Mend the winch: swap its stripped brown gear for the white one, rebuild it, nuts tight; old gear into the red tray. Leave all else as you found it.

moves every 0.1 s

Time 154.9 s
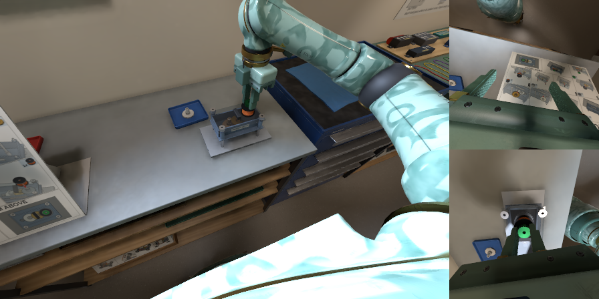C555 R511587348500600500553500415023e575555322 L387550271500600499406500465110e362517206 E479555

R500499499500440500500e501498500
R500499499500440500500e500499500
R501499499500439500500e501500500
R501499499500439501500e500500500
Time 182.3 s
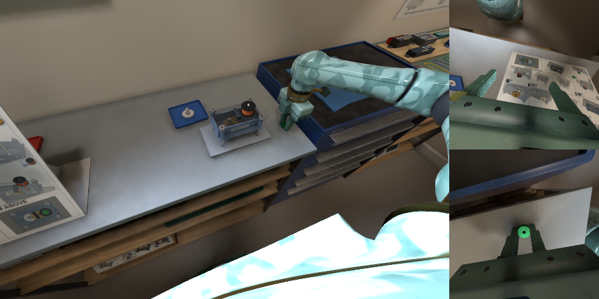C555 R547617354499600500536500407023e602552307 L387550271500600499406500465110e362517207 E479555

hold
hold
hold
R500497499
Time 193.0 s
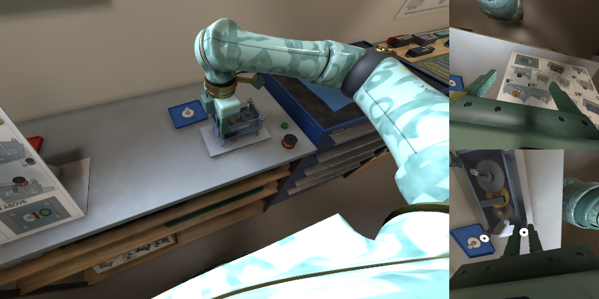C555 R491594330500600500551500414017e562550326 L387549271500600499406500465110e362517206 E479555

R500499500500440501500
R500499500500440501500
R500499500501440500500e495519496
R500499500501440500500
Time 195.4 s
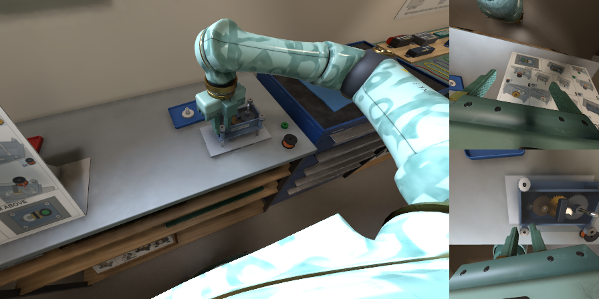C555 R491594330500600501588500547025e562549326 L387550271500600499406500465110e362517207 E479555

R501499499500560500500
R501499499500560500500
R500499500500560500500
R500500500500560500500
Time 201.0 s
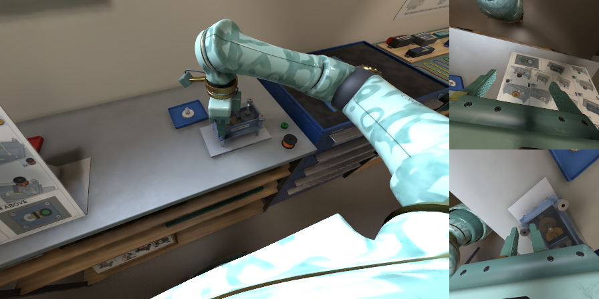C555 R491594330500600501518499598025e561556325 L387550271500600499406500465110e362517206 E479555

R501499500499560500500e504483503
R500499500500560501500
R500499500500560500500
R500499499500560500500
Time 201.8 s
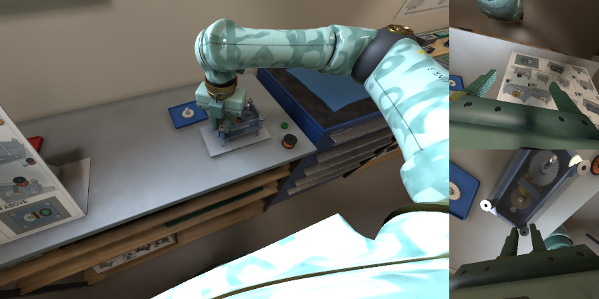C555 R491594330500600500592500461025e563541327 L387550271500600499406500465110e362517206 E479555

R500499499500560501500
R500499499499560500500e499487500
R500499499499560500500
R500500500500560500500
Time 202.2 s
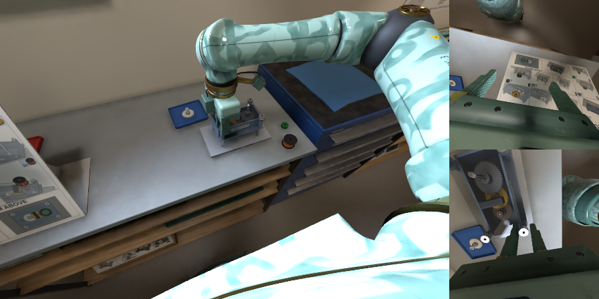C555 R491594329500600500527500404025e563534327 L387550271500600499406500465110e362517206 E479555

R500499500500560500500
R500499500500560500500
R501499500500560500500
R501500499500560501500
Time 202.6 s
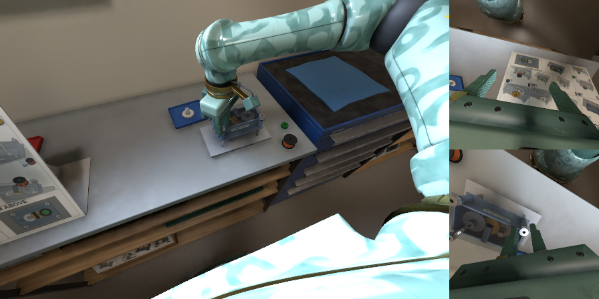C555 R491594330500600500442501418025e562527326 L387550271500600499406500465110e362517206 E479555

R500499499499560501500
R500499500499560500500
R500499500500560500500
R500500499500560500500
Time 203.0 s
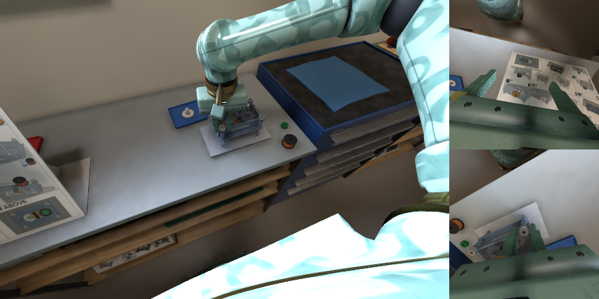C555 R491594330500600500402500483025e560519325 L387550271500600499406500465110e362517206 E479555

R501499499500560500500
R501499500500556500500
R500499500500535501500
R500499499500513501500
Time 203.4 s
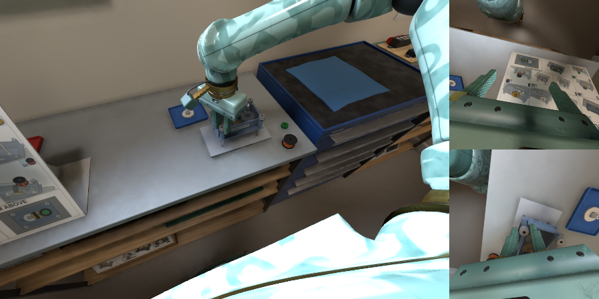C555 R491594329500600500422500563025e558512323 L387550271500600499406500465110e362517206 E479555

R501500499500502500500
hold
R500500500500495500484
R500499500500475500500
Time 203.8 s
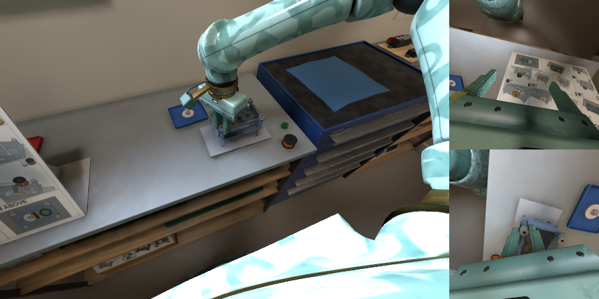C555 R491594329500600500422500563016e558513323 L387550271500600499406500465110e362517206 E479555

R500499500500453500500
R500499500500442500500
R500499500500440500500
R500499500500440500500
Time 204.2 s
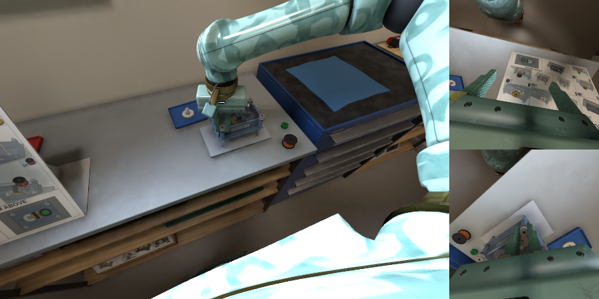C555 R491594329500600500401500490016e560520325 L387550271500600499406500465110e362517206 E479555

R500499500500440500500
R500499500500440500500
R500499500500440500500
R500499500500440501500
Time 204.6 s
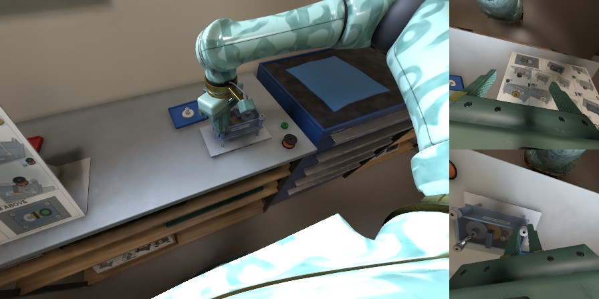C555 R491594329500600500436500423016e562527326 L387550271500600499406500465110e362517206 E479555

R500499500500440501500
R500499500501440500500
R500499500501440500500
R500499500500439500500
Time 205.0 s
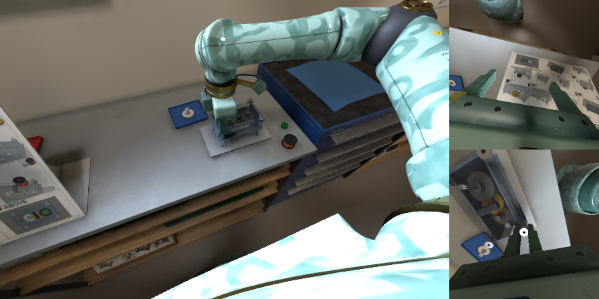C555 R491594329500600500530500405016e563534327 L387550271500600499406500465110e362517206 E479555

R500499500500439500500
R500499500500440501500
R500499500500440501500
R500499500500440500500
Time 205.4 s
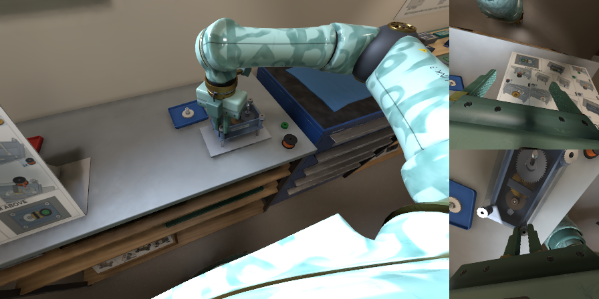C555 R491594329500600500593500464016e563541327 L387550271500600499406500465110e362517206 E479555

R500499500501440500500
R500499500500440500500
R500499500500440500500e498521498
R500499500500440501500
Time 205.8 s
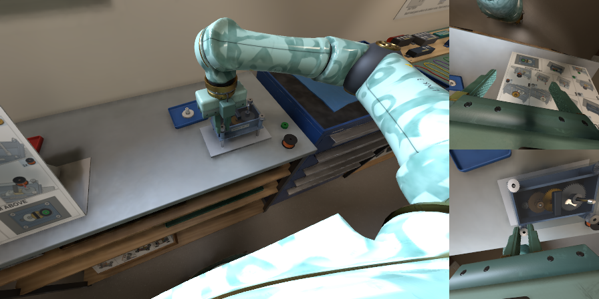C555 R491594330501600500586500550016e562549326 L387550271500600499406500465110e362517206 E479555

R499499500500440501500
R499499500500440501500
R499499500500439501500
R499499500500439501500
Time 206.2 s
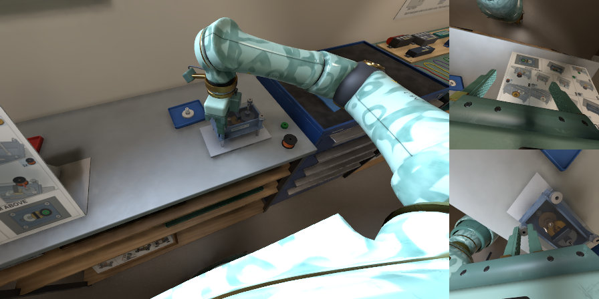C555 R491594330500600500526500597016e561556325 L387550271500600499406500465110e362517206 E479555

R500499500500444501500e494520496
R499499500500465501500
R499499500500487501500
hold
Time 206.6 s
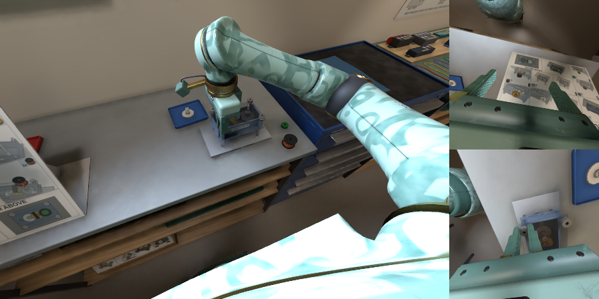C555 R491594330500600500462500592016e559562324 L387549271500600499406500465110e362516206 E479555

hold
R500500500500500500500
hold
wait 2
R500499500500526500510
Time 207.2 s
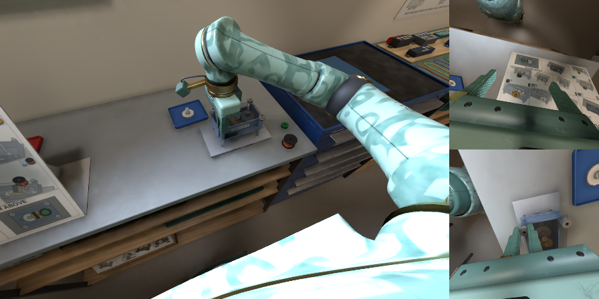C555 R491594330500600500461500592016e559562324 L387549271500600499406500465110e362516206 E479555

R499499500501550500509
R499500499500560500500
R500499498500560500500e505483503
R501499499500560500500
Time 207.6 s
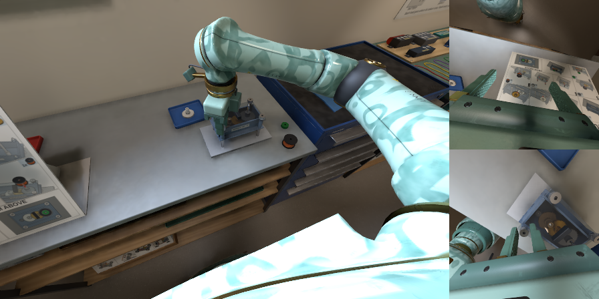C555 R491594330500600500539500592025e561554326 L387549271500600499406500465110e362516206 E479555

R500499499500560500500
R500499499500560500500
R500499500500560500500
R501499500500560500500
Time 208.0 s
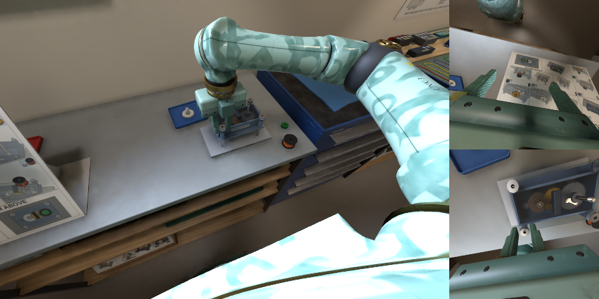C555 R491594330500600500596500527025e562546327 L387550271500600499406500465110e362516206 E479555

R501499500500560500500
R500499499500560500500e501486501
R500499499500560500500
R500500499500560500500
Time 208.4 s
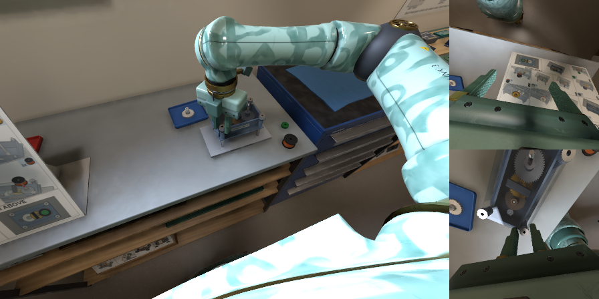C555 R491593329500600500581500442025e563539327 L387549270500600499406500465110e362516206 E479555

R500499500500560500500
R500499499500560500500
R500499500500560500500
R500500500500560500500
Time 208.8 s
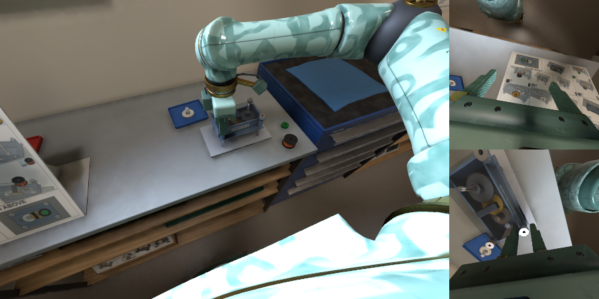C555 R491593329500600500517500401025e563531327 L387549271500600499406500465110e362516206 E479555

R501500500500560500500
R501499499500560500500
R500499499500561500500
R500499499500560500500
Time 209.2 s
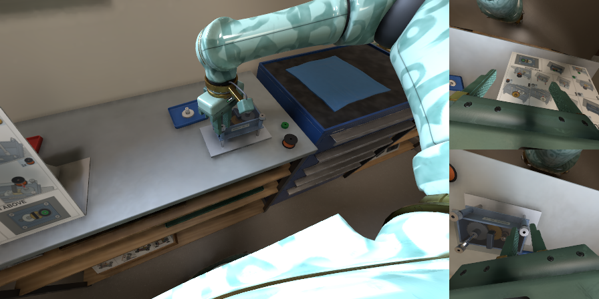C555 R491593329500600500426500433025e561524326 L387549271500600499406500465110e362516206 E479555

R500499500500560500500
R500499500500560501500
R501499500500560501500
R501500499500560500500
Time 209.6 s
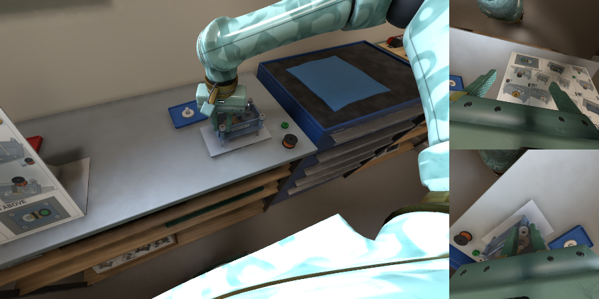C555 R491593329500600500401500516025e560516324 L387549271500600499406500465110e362516206 E479555

R500500499500556500500
R500499500500535500500
R500499500500513500500
hold
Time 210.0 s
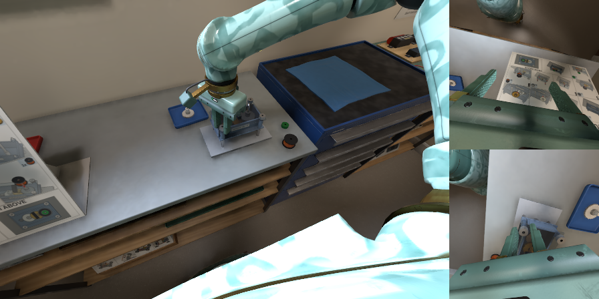C555 R491593329500600500424500564025e557511322 L387549271500600499406500465110e362516206 E479555

hold
R500499499500475500484
R501499499500450500500
R501500499500440500500
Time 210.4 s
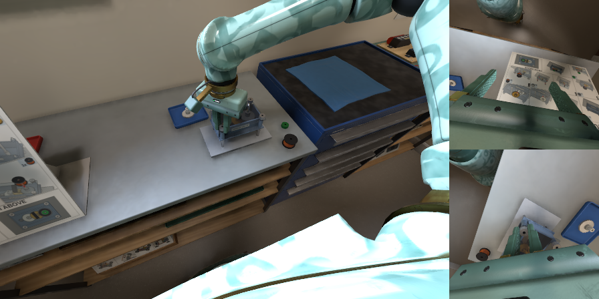C555 R491593329500600500406500534016e559514323 L387549271500600499406500465110e362516206 E479555

R500500500500440500500
R500500500500440500500
R500500500500440501500
R500500500500440501500
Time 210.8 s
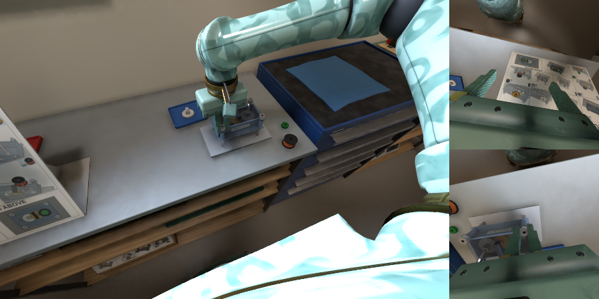C555 R491593329500600500414500448016e561522325 L387549271500600499406500465110e362516206 E479555

R500500500500440500500
R500500499500439500500
R500500499500440500500
R500500499500440500500
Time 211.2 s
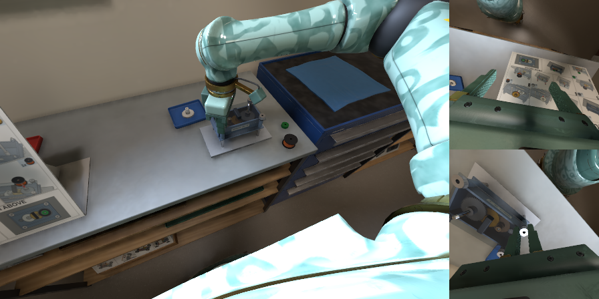C555 R491593329500600500487500401016e563530326 L387549271500600499406500465110e362516206 E479555

R500500499500440500500
R500500499500440501500
R500500499500440501500
R500500499500440500500
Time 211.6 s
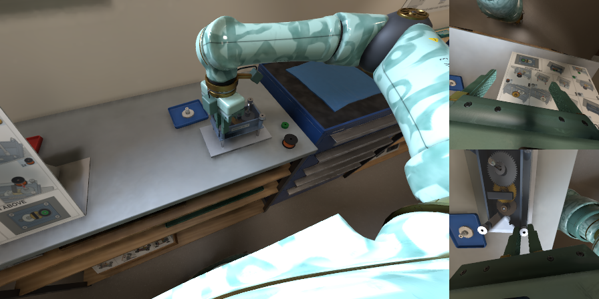C555 R491593329500600500560500420016e563537327 L387549271500600499406500465110e362516206 E479555

R500500499500440500500
R500500499500440500500
R500500499500439500500e498520499
R500500499500440500500
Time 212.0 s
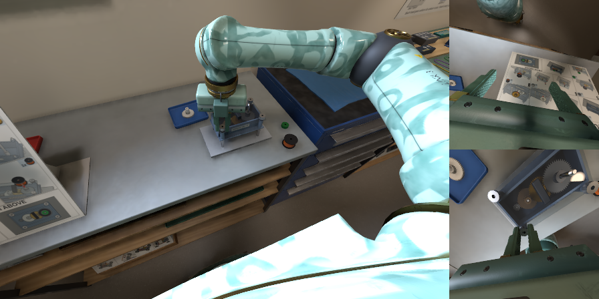C555 R491593329500600500600500508016e563544327 L387549271500600499406500465110e362516206 E479555

R500500499500440500500
R500500499500440500500
R500500499500440500500
R500500499500440500500e496521497
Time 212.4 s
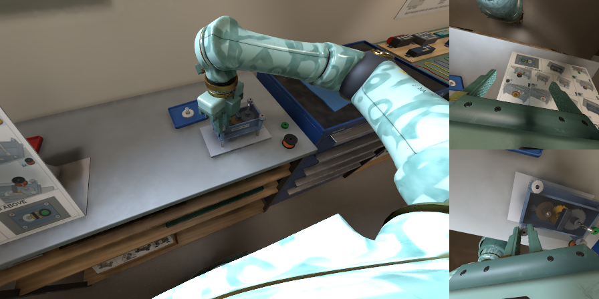C555 R491593329500600500556500583016e562552326 L387549271500600499406500465110e362516206 E479555

R500500499500440500500
R500500499500440500500
R500500499500444500500
R500500499500464500500
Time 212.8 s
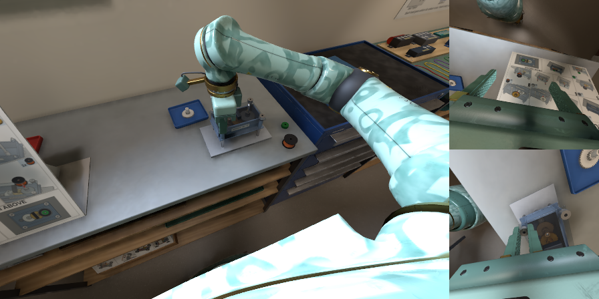C555 R491593329500600500483500598016e560559324 L387549271500600499406500465110e362516206 E479555

hold
hold
hold
R500500499500524500510e502496501
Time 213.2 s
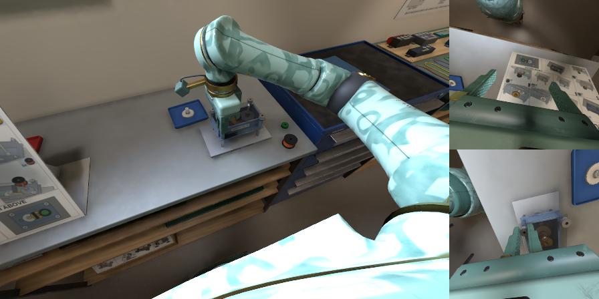C555 R491593330500600500462500593016e559560324 L387549271500600499406500465110e362516206 E479555

R500500499500549500509
R500499500500560500500
R501498500500560501500
R501499500500560501500
